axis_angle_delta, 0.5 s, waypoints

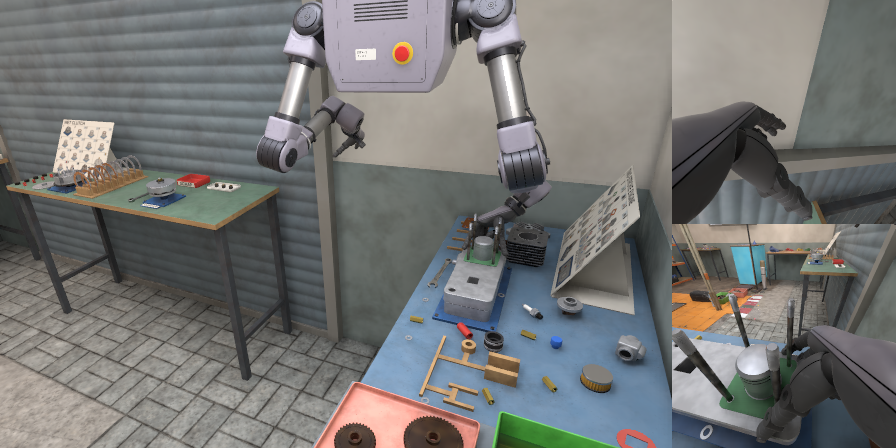R 92 -252 86, -56 3 -83, 14 99 -6, 68, tips 15 -10 123, 26 102 125, 5 43 74, -11 40 65, -27 38 59. L 344 281 285, 24 63 -74, -96 26 -8, 96, tips 15 12 123, 26 -105 124, 5 -106 125, -16 -106 122, -40 -102 103. Base. Camera -1100 -335 707, 82 38 -42, 40 -92 -6

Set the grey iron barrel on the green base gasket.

right position: -0.1 0.0 13.7; gripper: 6.7; thumb: 0.0 0.1 0.1; index: 0.0 0.0 0.0; middle: 0.0 0.0 0.0; ring: 0.0 0.0 0.0; little: 0.0 0.0 0.0
base: 0.0 0.0 0.0
